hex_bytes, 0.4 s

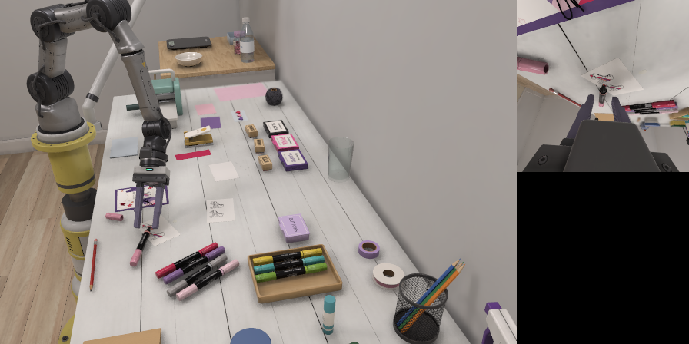R -285 669 900, -6 69 -72, 100 0 -9, 33. Camera 702, -1 51 86, 100 3 0

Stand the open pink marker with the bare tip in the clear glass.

85B7F98D4800800800951
